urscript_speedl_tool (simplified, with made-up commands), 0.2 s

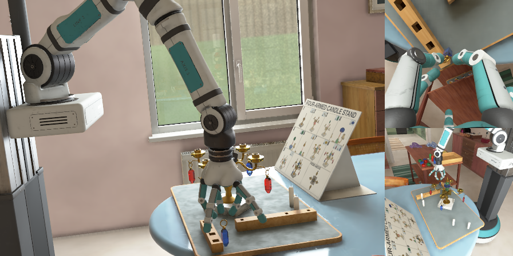R 44 434 1181, -2 100 9, 22 10 -97, 158, tips 0 -26 146, 23 -8 146, 69 95 129, -69 95 129, -23 -8 146. Base. Camera 543, -2 17 99, 100 9 0

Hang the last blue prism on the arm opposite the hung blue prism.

speedl(in_tool([-0.005, -0.003, 0.075, 0.04, 0.01, -0.04]), a=5)
rq_move(0)
set_thumb([0.000, 0.000, 0.000])
set_index([0.000, 0.000, 0.000])
set_middle([0.000, 0.000, 0.000])
set_ring([0.000, 0.000, 0.000])
set_little([0.000, 0.000, 0.000])
set_base([0.000, 0.000, 0.00])
